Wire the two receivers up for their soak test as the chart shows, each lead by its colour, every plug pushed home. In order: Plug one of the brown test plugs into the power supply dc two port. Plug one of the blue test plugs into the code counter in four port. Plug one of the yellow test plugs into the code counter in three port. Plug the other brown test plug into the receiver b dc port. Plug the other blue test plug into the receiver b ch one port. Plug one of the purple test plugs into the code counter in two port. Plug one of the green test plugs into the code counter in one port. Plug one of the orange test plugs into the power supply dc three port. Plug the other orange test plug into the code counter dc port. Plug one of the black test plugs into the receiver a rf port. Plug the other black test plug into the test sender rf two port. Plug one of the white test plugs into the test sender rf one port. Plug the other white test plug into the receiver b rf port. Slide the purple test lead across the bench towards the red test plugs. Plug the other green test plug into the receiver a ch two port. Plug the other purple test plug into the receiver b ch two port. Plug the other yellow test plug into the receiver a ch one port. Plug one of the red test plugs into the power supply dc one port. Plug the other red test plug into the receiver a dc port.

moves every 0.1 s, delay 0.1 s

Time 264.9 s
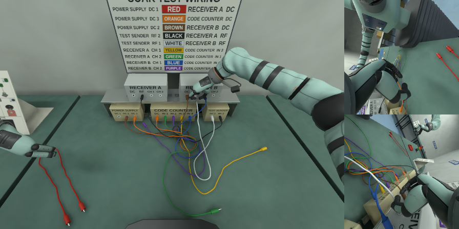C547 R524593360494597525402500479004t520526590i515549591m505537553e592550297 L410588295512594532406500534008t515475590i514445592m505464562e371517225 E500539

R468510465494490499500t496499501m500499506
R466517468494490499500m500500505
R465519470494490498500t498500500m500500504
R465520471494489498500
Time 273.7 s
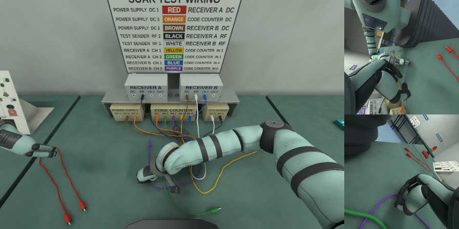C547 R475637289500600505400500492000t515532591i517544591m505538552e569577300 L410588295512594532406501534008t515475590i514445592m505464562e372517226 E500539

R495499486
R498499491
hold
R501499499
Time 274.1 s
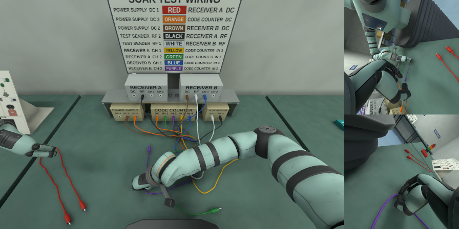C547 R472638284500600505400500497000t515532591i517544591m505538552e566581299 L410588295512594532406501534008t515475590i514445592m505464562e372517226 E500539

hold
hold
hold
Rt500506497i500495497m500500501
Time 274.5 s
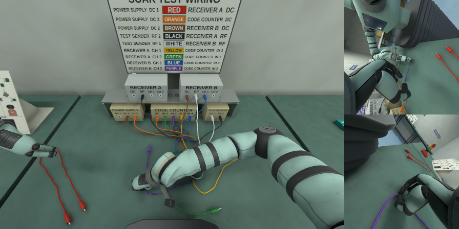C547 R472638283500600505400500496000t515532591i517544591m505538552e566581298 L410588295512594532406501534008t515475590i514445592m505464562e372517226 E500539

Rt499497500i498506500m500499504
Rt499486500i497518500m500497507
Rt499482501i498521500m500499505
Rt499484500i498517500m500500506
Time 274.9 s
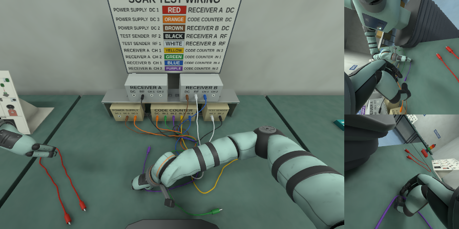C547 R472638283500600505400500496001t514530591i515549591m505537556e566581299 L410588295512594532406501534008t515475590i514445592m505464562e372517226 E500539

Rt499490500m500501504
Rt500496499
hold
Rm500500501
